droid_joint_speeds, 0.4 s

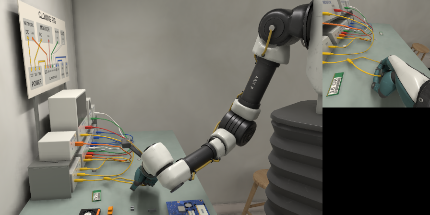R joints -3 20 82 -23 -98 157, 290 -517 21, 27 -43 -86, -85 -52 0, 0, tips 17 35 106, 20 49 108, 7 44 67, -10 42 59, -21 40 54. Torso joints 444. Base. Camera 768 135 470, -66 -72 -21, -73 68 0

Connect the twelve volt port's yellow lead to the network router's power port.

[-0.32, -0.19, 0.35, -0.23, 0.06, -0.08, 1.00, 0.000, 0.000, 0.000, 0.000, 0.000, 0.000, 0.000, 0.000, 0.000, 0.000, 0.000, 0.000, 0.000, 0.000, 0.000, 0.000, 0.000, 0.000, 0.000]
